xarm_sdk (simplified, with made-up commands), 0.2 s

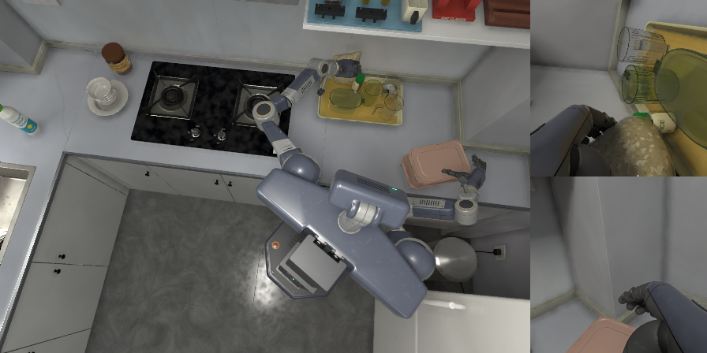R 548 -202 265, 47 56 -68, 87 -45 22, 96, tips 15 -11 124, 21 104 125, 4 104 125, -13 104 122, -28 103 103. L 679 405 164, 60 27 -75, -46 89 -5, 88, tips 18 4 125, 20 -100 126, 4 -98 125, -13 -99 121, -28 -95 107. Base. Camera -214 65 1422, 21 22 -95, 66 -75 -3
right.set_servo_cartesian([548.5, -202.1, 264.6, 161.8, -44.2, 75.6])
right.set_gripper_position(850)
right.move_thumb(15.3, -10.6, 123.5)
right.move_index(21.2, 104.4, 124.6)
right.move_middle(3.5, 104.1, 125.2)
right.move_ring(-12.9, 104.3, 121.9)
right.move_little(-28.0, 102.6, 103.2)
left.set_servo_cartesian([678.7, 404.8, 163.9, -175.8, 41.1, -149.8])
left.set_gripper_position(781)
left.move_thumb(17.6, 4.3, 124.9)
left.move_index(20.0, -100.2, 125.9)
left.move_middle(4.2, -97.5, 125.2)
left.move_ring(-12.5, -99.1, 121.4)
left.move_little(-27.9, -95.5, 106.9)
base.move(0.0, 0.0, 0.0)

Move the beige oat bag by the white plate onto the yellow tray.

right.set_servo_cartesian([548.3, -201.3, 264.9, 161.8, -44.2, 75.6])
right.move_thumb(15.2, -10.2, 123.8)
right.move_index(21.2, 104.7, 124.8)
right.move_middle(3.6, 105.0, 125.1)
right.move_ring(-12.9, 104.4, 121.9)
right.move_little(-28.0, 102.5, 103.6)
left.set_servo_cartesian([682.1, 425.7, 152.9, -176.3, 41.8, -150.9])
left.set_gripper_position(651)
left.move_thumb(15.5, -13.0, 126.8)
left.move_index(20.2, -93.0, 127.6)
left.move_middle(4.4, -89.7, 125.0)
left.move_ring(-12.6, -96.3, 122.0)
left.move_little(-27.8, -94.8, 107.4)
base.move(0.0, 0.1, 0.0)
